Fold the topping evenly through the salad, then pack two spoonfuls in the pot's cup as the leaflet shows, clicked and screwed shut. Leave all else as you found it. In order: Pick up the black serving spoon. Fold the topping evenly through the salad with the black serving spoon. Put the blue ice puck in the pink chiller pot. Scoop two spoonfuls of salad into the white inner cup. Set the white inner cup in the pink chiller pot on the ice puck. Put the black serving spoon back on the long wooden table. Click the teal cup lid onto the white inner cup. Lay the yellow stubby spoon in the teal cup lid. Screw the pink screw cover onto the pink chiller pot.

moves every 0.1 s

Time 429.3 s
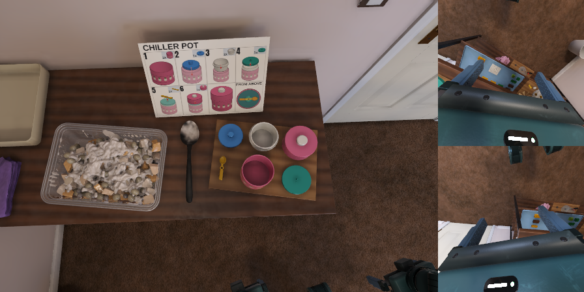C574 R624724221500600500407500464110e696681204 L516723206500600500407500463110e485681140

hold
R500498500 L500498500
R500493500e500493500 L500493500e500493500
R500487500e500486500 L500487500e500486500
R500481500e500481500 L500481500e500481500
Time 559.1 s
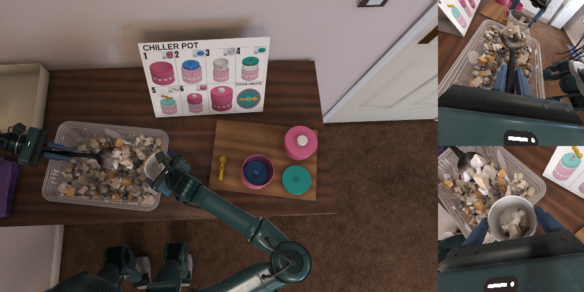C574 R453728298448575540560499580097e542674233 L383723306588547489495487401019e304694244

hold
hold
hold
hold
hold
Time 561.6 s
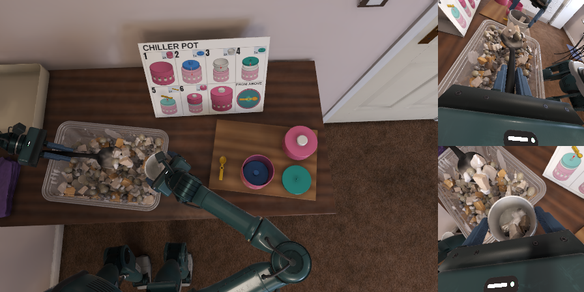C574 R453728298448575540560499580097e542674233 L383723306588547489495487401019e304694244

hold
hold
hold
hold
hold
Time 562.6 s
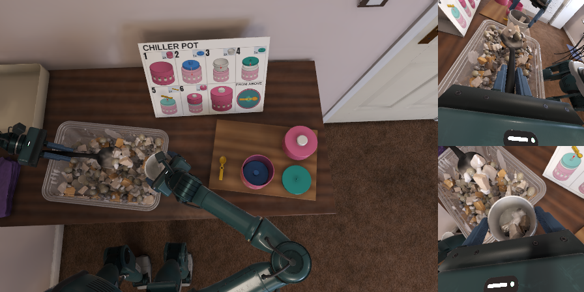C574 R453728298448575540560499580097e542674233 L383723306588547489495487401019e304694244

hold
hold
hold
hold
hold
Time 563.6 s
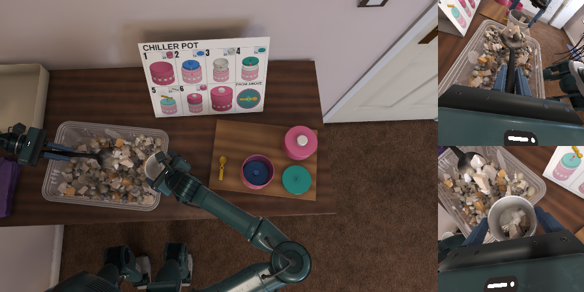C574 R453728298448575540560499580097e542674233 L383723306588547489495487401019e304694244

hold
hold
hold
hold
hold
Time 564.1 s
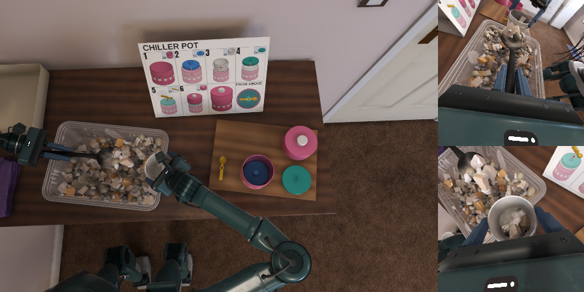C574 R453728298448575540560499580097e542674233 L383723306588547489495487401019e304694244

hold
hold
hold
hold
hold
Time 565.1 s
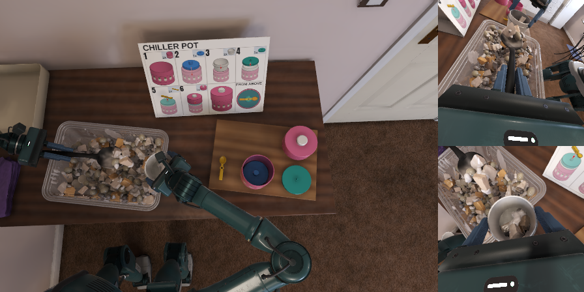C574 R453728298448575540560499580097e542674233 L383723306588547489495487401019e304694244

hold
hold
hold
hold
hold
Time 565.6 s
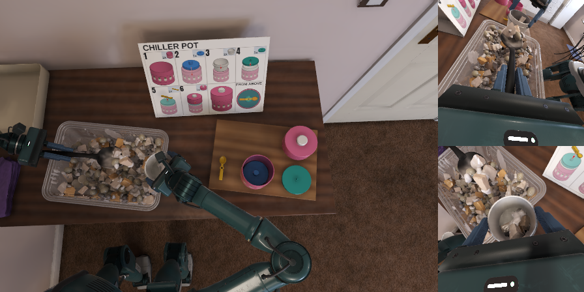C574 R453728298448575540560499580097e542674233 L383723306588547489495487401019e304694244

hold
hold
hold
hold
hold
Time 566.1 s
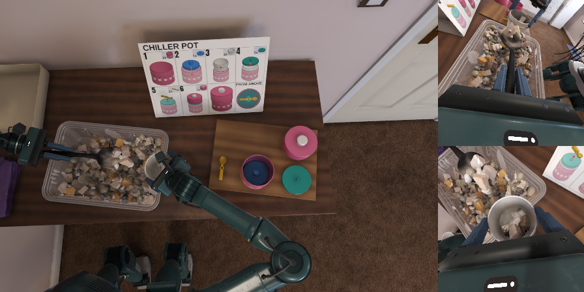C574 R453728298448575540560499580097e542674233 L383723306588547489495487401019e304694244

hold
hold
hold
hold
hold
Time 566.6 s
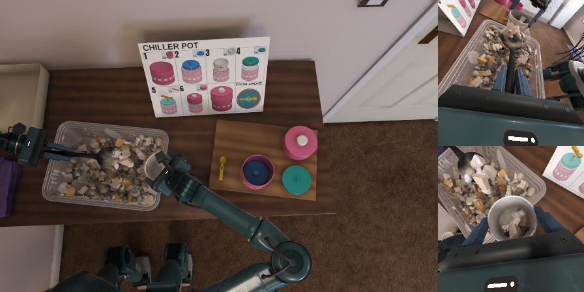C574 R453728298448575540560499580097e542674233 L383723306588547489495487401019e304694244

hold
R501501500 L499490494499498500500
R500493500 L497480486498496500500e484486486
R494488500 L496474482498495500500e481484481
R485487501500501500500 L495475482498495500500
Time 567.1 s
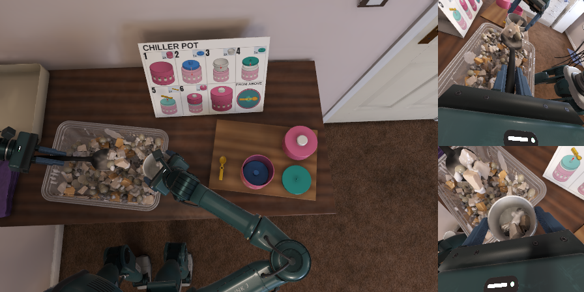C574 R452725298449576539561500579097e542673234 L382714300588547494501484401019e299690239

R471493502 L496481486499497501500
R460499502500502500500e474486535 L497488492499498502500
R455502503 L499494497500499502500
R455501502500502500500 L500497499500500503500
R464501501500502500500 L500496500500500505500
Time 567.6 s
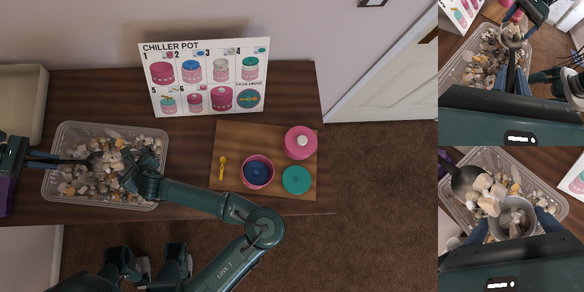C574 R432724299450577540563500578097e528668251 L381709297586551496505484401019e296686235

R475501501 L501492500500500508500
R487500501 L505483500499501515500
L508475501499500521500
L511472502499500524500
R500500499 L514474502499500525500
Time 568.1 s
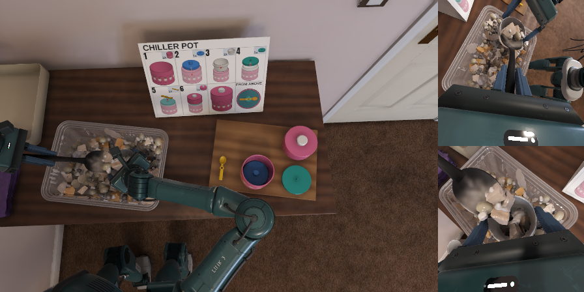C574 R425724300450577541564500577097e523667257 L384699297566575494510484402019e302673243

L519473502499500525500
L523472502499500525500e547454524
L528472502499500526500e557454522
L531474502499500527500
L534479503499500527500
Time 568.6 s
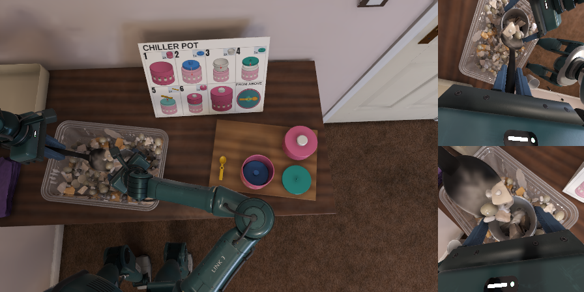C574 R424724300450577541564500577097e523667257 L399683298516598491517488402019e331649255

L535483503499500526500
L531488502500500521500e571481502
L524492501500500516500e558486495
L513496501500500509500e534493496
hold
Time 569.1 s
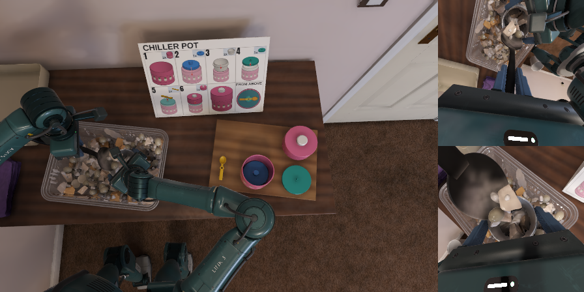C574 R425724299450577541564500577097e523667257 L412679299485598489520492402019e364640256

R500500500
L499500500
L498496499501500498500
L496493499501500497500e493493496
L494492500500500497500e494492495
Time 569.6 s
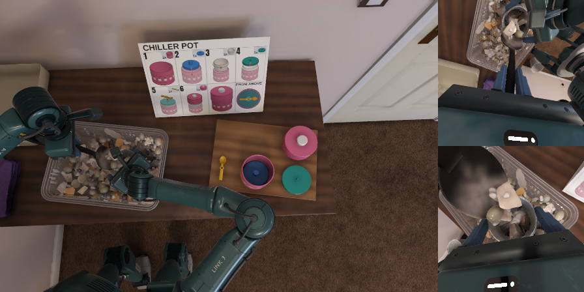C574 R425724299450577541564500577097e523667257 L410677299489599490520492402019e362639256

L495493500500500497500e495494497
L498496500e496496497
hold
hold
hold
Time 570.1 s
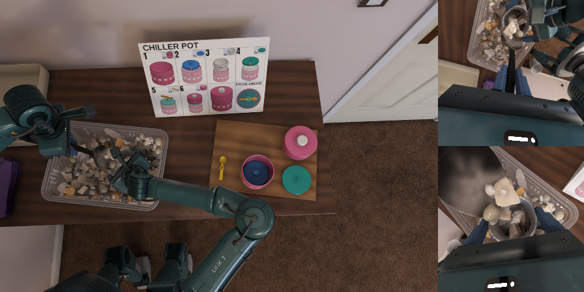C574 R425724300450577541564500577097e523667257 L410675299491599490520492402019e361637254

hold
L500499499
hold
hold
hold
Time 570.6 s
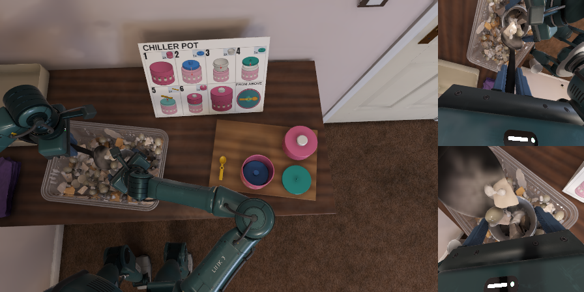C574 R425724300450577541564500577097e523667257 L410675299491599490520492402019e361637254

hold
hold
hold
hold
hold
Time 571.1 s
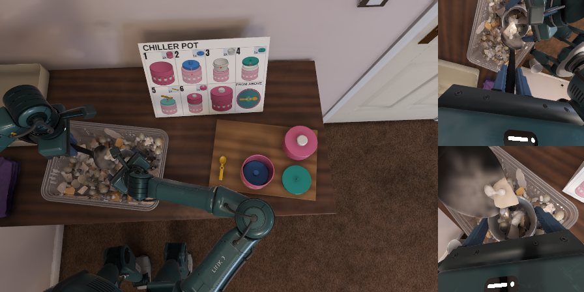C574 R425724300450577541564500577097e523667257 L410675299491599490520492402019e361637254

hold
hold
hold
hold
hold
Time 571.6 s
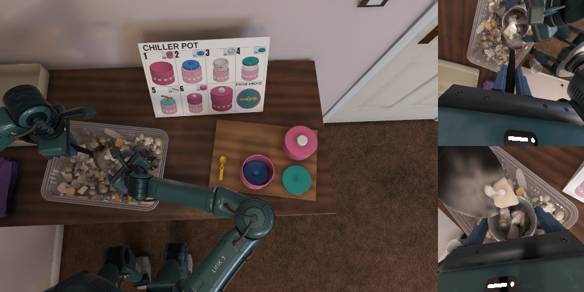C574 R425724300450577541564500577098e523667257 L410675299491599490520492402019e361637254

hold
hold
hold
hold
hold
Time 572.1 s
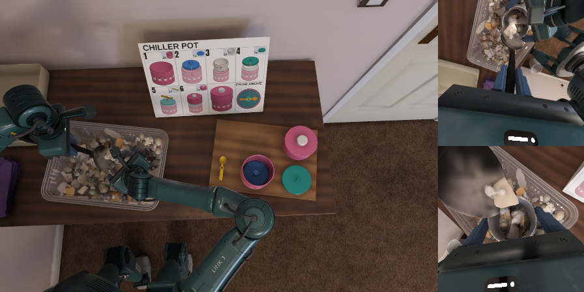C574 R425724300450577541564500577097e523667257 L410675299491599490520492402019e361637254

hold
hold
hold
hold
hold
hold
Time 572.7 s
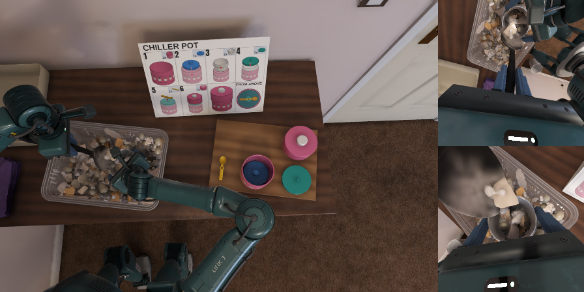C574 R425724300450577541564500577097e523667257 L410675299491599490520492402019e361637254

hold
hold
hold
hold
hold
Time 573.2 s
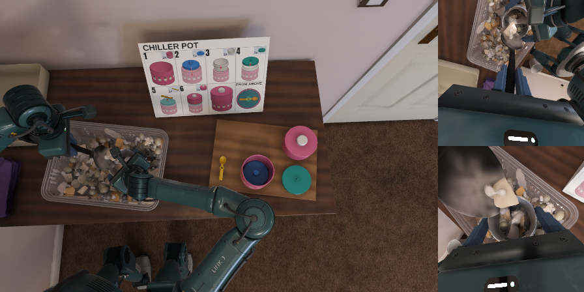C574 R425724300450577541564500577097e523667257 L410675299491599490520492402019e361637254

hold
hold
hold
hold
hold
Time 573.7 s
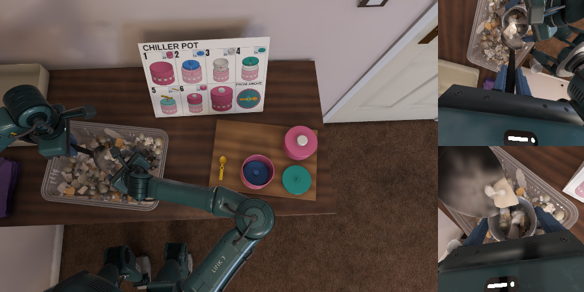C574 R425724300450577541564500577097e523667257 L410675299491599490520492402019e361637254

hold
hold
hold
hold
hold
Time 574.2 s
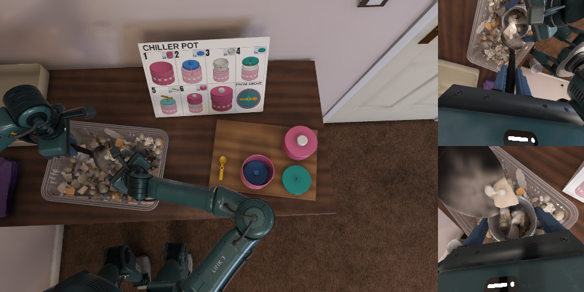C574 R425724300450577541564500577097e523667257 L410675299491599490520492402019e361637254

hold
hold
hold
hold
hold
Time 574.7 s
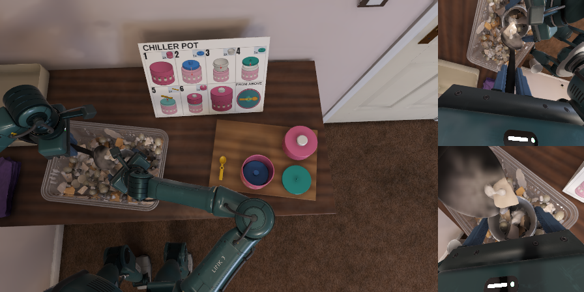C574 R425724300450577541564500577097e523667257 L410675299491599490520492402019e361637254

hold
L504501500500504503500
L509503501501509507500
L514505502502514511500
L517507501502517513500
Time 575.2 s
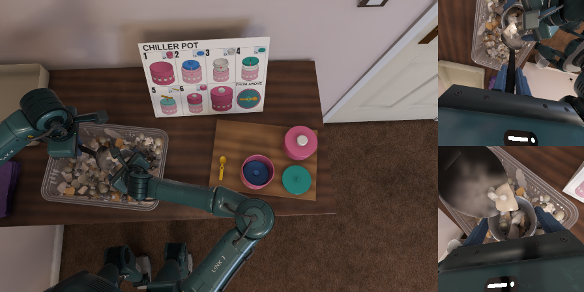C574 R425724300450577541564500577097e523667257 L413677299480598493508495400019e369638254

L518509500502517514500
L517509499502516513500
L514507499502513510500
L509505499501509507500
L504503499501505504500
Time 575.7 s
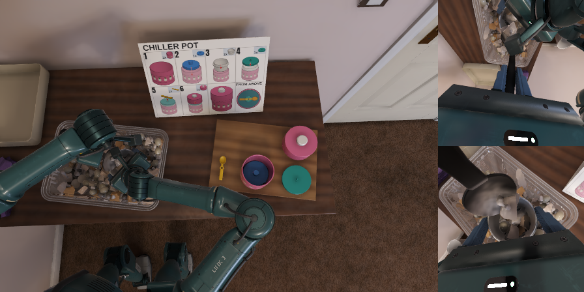C574 R425724299450577541564500577097e523667257 L421681299460591504482497402019e383640252

L501500500
L497493501500500498500
L495487501499500496500
L494486502499500497500
L494488502499500498500
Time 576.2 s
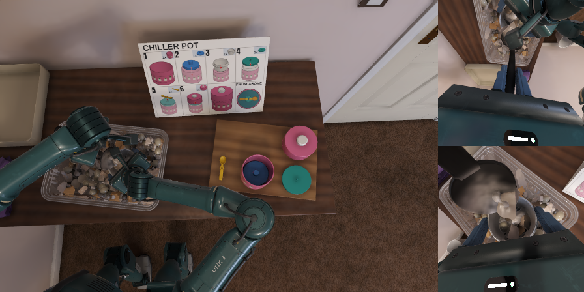C574 R425724300450577541564500577097e523667257 L420677299462592505480497402019e382639252

L497493501
L499497500
L500500500500500500500
L500500500
hold
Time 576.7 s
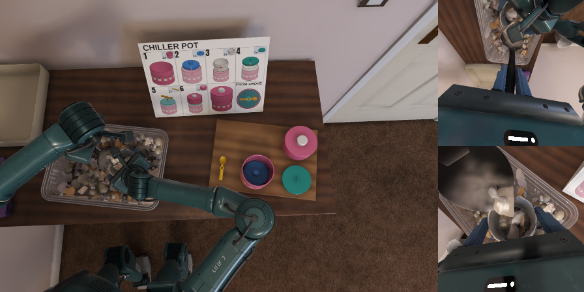C574 R425724300450577541564500577097e523667257 L419675300463593504481497402019e381638252

L499501500500500499500
L498509501499500496500
L496518502497500494500
L495519503497500494500
L496517502498500494500
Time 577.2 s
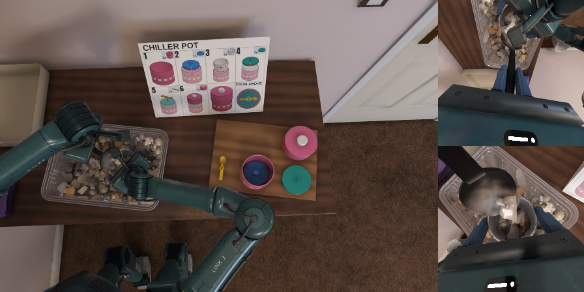C574 R425724300450577541564500577097e523667257 L417681301470595501480495402019e375640254

L497514501499501495500
L497511501499503496500
L496507500498506495500
L496504498497507495500
L494500494499497498500
